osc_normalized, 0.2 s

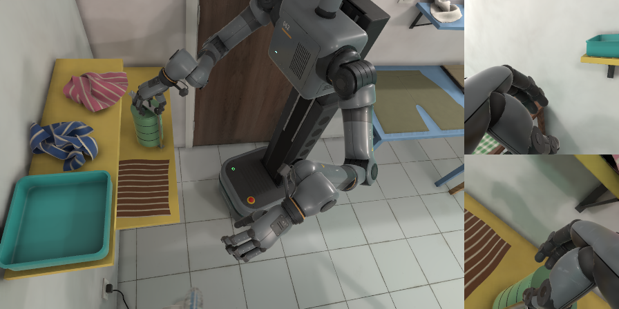R 615 -86 245, 5 -1 -100, 97 -25 5, 39, tips 19 19 124, 26 75 124, 6 75 124, -13 40 67. L 579 461 360, 53 -35 -77, -79 -53 -30, 43, tips 17 -17 124, 26 -77 124, 6 -77 125, -15 -77 121. Base. Camera 769 619 1026, -36 -45 -82, -88 45 14

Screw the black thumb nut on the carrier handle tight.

[-0.009, -0.013, 0.003, -0.011, 0.003, 0.127, 0.18, 0.000, 0.000, 0.000, 0.000, 0.000, 0.000, 0.000, 0.000, 0.000, 0.000, 0.000, 0.000, 0.098, -0.159, -0.137, -0.109, -0.019, -0.062, 0.09, 0.000, 0.000, 0.000, 0.000, 0.000, 0.000, 0.000, 0.000, 0.000, 0.000, 0.000, 0.000, 0.000, 0.000, 0.000]
